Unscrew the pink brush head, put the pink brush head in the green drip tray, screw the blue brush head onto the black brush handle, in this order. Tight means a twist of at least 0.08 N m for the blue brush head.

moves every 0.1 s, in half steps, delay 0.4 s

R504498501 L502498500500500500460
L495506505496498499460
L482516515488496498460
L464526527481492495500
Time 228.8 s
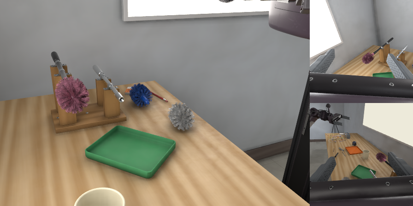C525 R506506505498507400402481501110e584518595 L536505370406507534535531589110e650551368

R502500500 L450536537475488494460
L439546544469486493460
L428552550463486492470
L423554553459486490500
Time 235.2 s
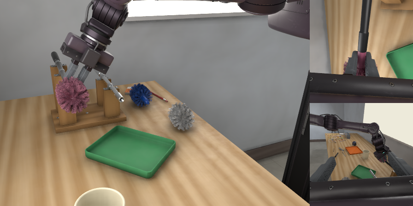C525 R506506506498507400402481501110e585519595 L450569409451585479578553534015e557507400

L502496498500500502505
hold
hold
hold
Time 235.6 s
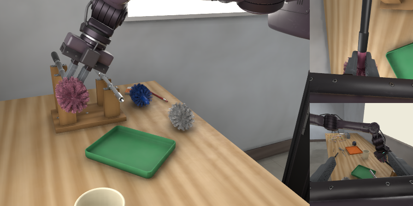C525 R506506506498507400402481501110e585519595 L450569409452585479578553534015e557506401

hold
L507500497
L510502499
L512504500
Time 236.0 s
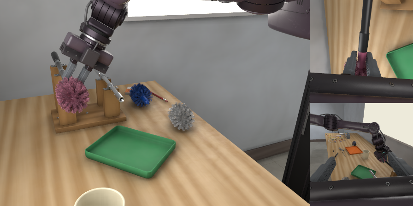C525 R506506506498507400402481501110e585519595 L450568409451585479578553534020e557506400

L503510496497500508500
L495514493494500513500
L489518490493500517500
L485522490491500521500
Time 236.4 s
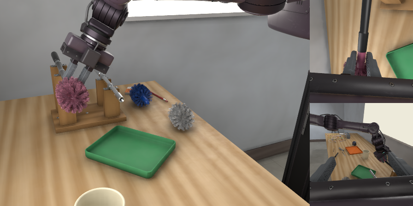C525 R506506506498507400402481501110e585519595 L450569409451585479578553534020e557507400

L483520489491500519500
L485514492494502515500
L489504492497502510500
L493490493e494490511
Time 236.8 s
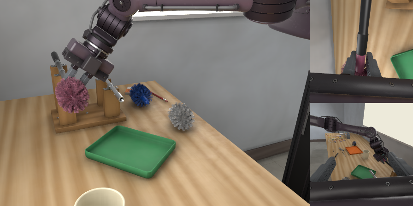C525 R506506506498507400402481500110e585519595 L449571408444579476573561532020e559511395

L502480498e495486507
L516474504e498486498
L523466507e502488488
L525464508e504492484
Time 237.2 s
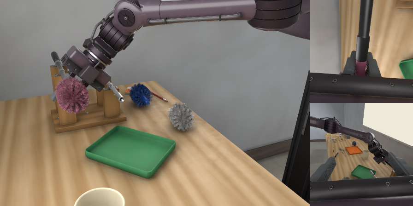C525 R506506506498507400402481501110e585519595 L444574406435571472565570528020e560513393

L523466506e504494488
L519472505
L516488504
L514504504
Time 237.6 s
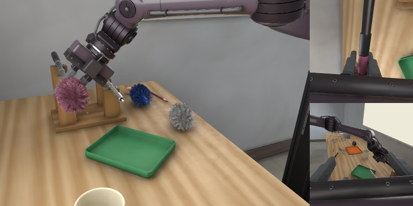C525 R506506506498507400402481501110e585519595 L447570407435571472565571528021e560511390

L504516499
L491520493
L484526487
L482530487
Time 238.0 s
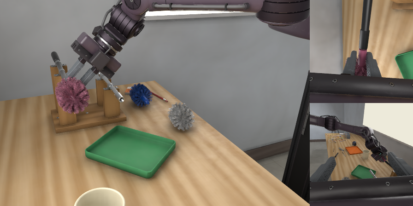C525 R506506506498507400402481501110e585519595 L451567408435571473565571528020e562510386

L484528487
L487522490
L489506492
L493492493
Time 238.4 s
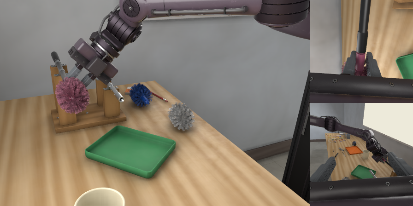C525 R506506506498507400402481501110e585519595 L449570407434570473565571528020e561511388

L503480496
L516476502
L523466506
L525464506
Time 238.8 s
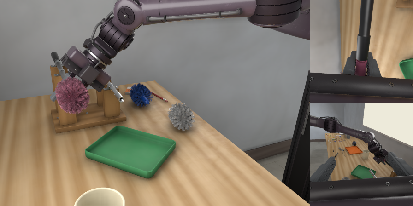C525 R506506506498507400402481501110e585519595 L445574406435571473565571528020e560512392

L523466506
L519472505
L516488504
L514504502
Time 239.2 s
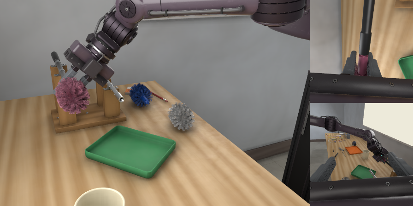C525 R506506506498507400402481500110e585519595 L447570406435571473565571528021e561511389

L504516499
L491520493
L483526489
L482528487
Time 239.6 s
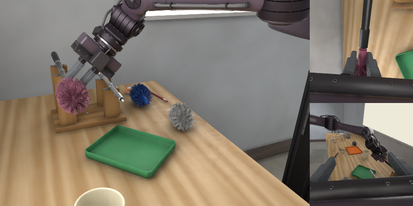C525 R506506506498507400402481500110e585519595 L451567408435571473565571528020e562510386

L484526487
L487522490
L489506492
L493490493
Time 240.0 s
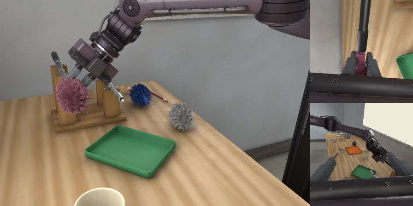C525 R506506506498507400402481501110e585519595 L448571407435570472565571528020e561511388

L502480498
L516476502
L523466506
L525464506
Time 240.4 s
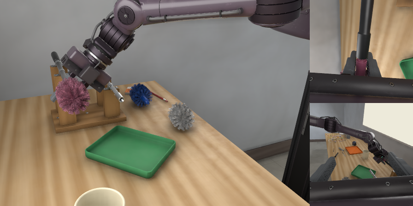C525 R506506506498507400402481501110e585519595 L445574405435571473565571528020e560512392

L523466506
L519472505
L516488504
L514504504
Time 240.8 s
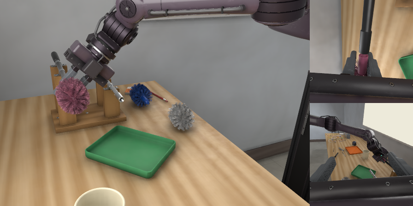C525 R506506506498507400402481500110e585519595 L448570406435571473565571528021e561510389

L504516499
L491520493
L484526487
L482530487
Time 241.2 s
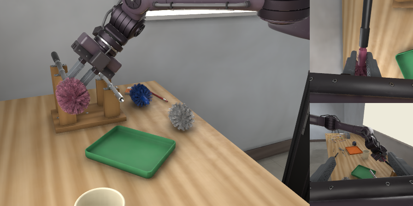C525 R506506506498507400402481500110e585519595 L451567407435571473565571528020e562509385

L483528489
L487522490
L489506492
L493492493
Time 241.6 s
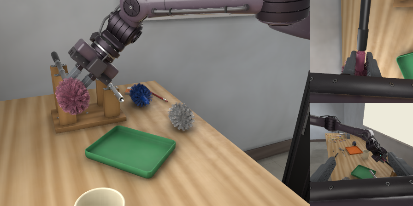C525 R506506506498507400402481501110e585519595 L449571406435570472565571528020e561510387

L498484498
L506486499
L508482499
L508482499
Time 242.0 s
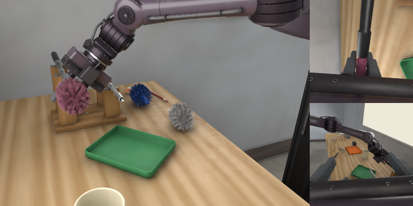C525 R506506506498507400402481501110e585519595 L445574404435571472565571528020e560511391

L506486499
hold
hold
hold
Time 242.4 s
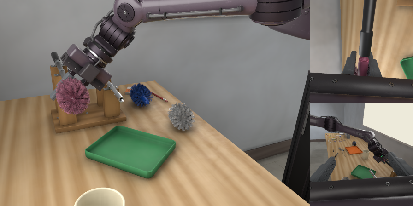C525 R506506506498507400402481501110e585519595 L445573405435571473565571527021e560511391

hold
L503490496500498502500
L507484497497498510500
L510476499493500517500e512506475
L516470502491500521500e517508464
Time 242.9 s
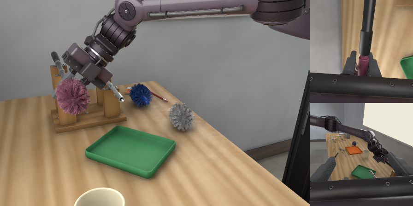C525 R506506506498507400402481501110e585519595 L446572405435571473565571528021e560510390

L521468505490500525500e517504468
L521472505491500523500
L518478503493500519500
L514494502496500512500
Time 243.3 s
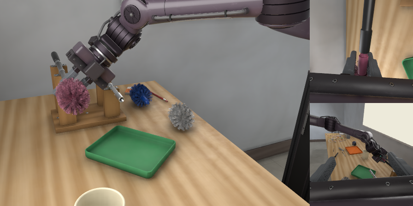C525 R506506506498507400402481501110e585519595 L447571405431566470561575526021e562511386

L512506502
L504512499
L493514493
L485516490
